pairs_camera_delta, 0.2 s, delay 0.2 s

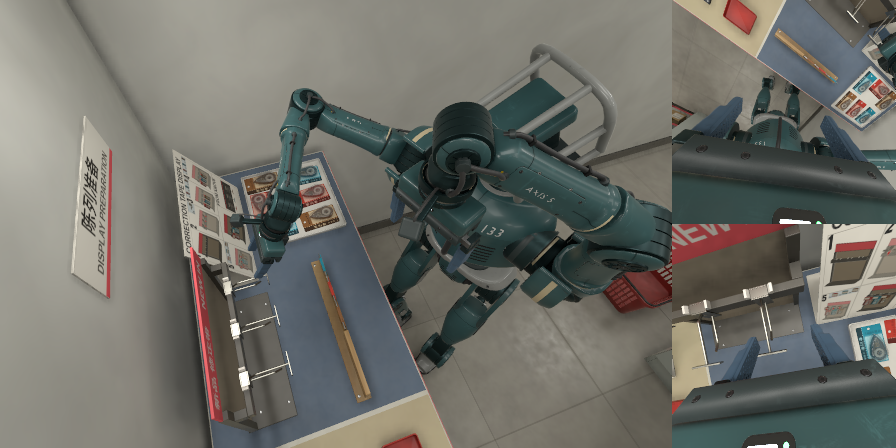R -203 92 905, -45 62 64, -32 -78 54, 72. L 139 22 561, 1 55 84, -64 -64 43, 110. Base. Camera 1106, -1 -55 -84

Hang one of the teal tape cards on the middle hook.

R: position x=+6 y=-65 z=+70 rotation rx=+2.0 ry=+6.5 rz=-4.4 | L: position x=+0 y=+0 z=+0 rotation rx=-0.1 ry=+0.0 rz=+0.0 | base forward=+0 left=+0 turn_left=+0.0
